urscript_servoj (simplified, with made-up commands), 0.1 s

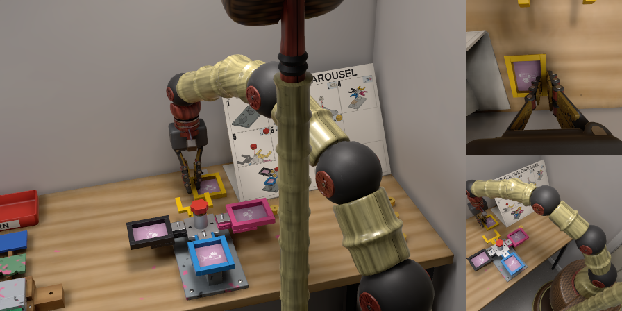R joints -27 37 23 58 0 62 20, 691 334 23, 0 1 -100, -12 99 1, 11. Torso joints 121. Camera -799 341 1059, 84 -7 -54, -11 -99 -5
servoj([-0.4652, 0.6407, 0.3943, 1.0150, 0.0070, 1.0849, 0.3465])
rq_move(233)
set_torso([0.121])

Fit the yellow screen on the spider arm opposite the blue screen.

servoj([-0.4654, 0.6379, 0.3926, 1.0155, 0.0071, 1.0893, 0.3465])
rq_move(255)
